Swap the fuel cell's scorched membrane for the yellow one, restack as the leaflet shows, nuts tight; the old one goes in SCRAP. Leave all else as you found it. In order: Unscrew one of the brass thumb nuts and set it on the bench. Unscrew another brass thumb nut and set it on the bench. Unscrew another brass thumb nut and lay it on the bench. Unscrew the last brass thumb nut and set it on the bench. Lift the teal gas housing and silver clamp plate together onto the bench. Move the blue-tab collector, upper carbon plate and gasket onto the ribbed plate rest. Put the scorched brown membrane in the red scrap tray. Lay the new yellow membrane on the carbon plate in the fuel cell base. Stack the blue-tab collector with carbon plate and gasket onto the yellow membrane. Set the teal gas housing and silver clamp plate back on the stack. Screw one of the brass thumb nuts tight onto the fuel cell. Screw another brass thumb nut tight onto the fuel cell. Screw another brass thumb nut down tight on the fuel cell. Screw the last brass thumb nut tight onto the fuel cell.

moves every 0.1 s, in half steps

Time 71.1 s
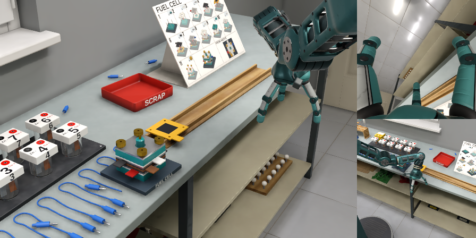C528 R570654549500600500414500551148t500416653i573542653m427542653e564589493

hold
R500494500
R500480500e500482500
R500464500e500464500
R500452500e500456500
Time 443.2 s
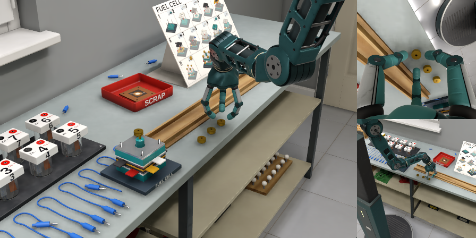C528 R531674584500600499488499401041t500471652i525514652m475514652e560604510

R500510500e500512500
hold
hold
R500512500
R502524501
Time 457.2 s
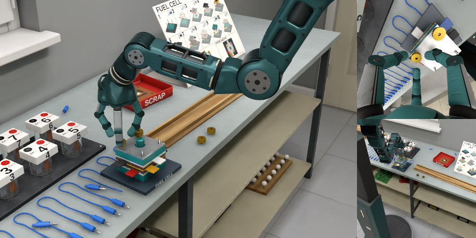C528 R462655520500600499589500455040t500472652i524514652m475514653e541604494

hold
hold
R501514498t500504501i496498501m505497500
R501528498501500498500t500510501i491495501m510494500
R500522500t500511500i490494500m511494499
R497506501500506500500t500506498i492495497m509495497
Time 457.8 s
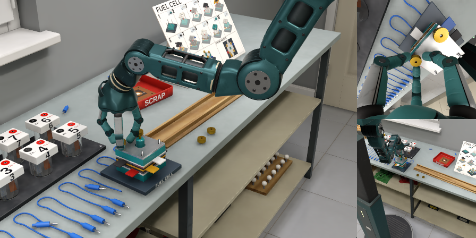C528 R463659519501600500589499455024t500480653i518510653m483510653e541604494

R500500500500528500500t500520489i475486484m525486484
R500500500500554500500t500531479i463479467m538478467
R500498500500582500500t500539470i457475453m544474452
R500496500500602500500t500534476i461477462m540477461
R501498498500610500500t500531479i463479466m539477464
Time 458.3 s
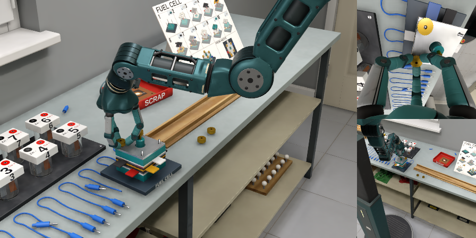C528 R462660519502600498550498413017t500483651i514508651m485509651e535601492

R500496500503612502500
R500496500502612501500t500533477i461477463m540477461
R500496500501612503500t500536473i458476456m543475454
R500496500501612503500t500539468i455474449m546473447
R500496500501610503500
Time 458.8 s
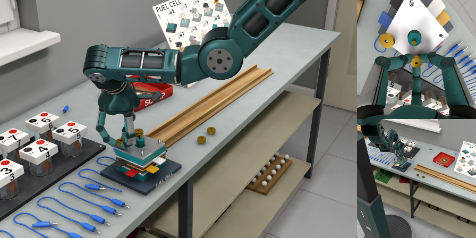C528 R462660519499600499458499409017t500483651i514508651m485508651e519590494

R500496500498610503500
R500496500497610505500
R500496500498610503500
R499496502498612503500
R499496502496612502500
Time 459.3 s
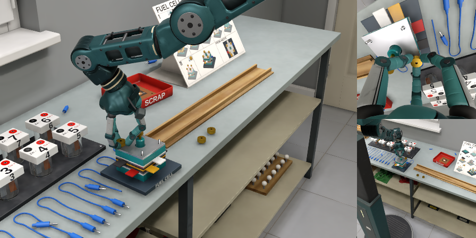C528 R462660519495600501400495502017t500484650i514508651m485509651e506575503

R499494502496610502500
R499496502494610501500
R499496502494612501500
R501496503496610500500
R501496503497610498500
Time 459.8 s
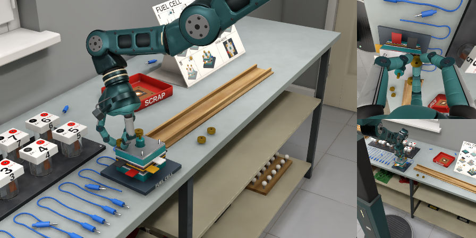C528 R462660519497600502452497588017t500484650i514508651m485508651e514581510

R501496503498610499500
R501496503498610499500
R502496501499612502500
R502496501499612502500
R503496499500612500500t500539469i456475450m545474446
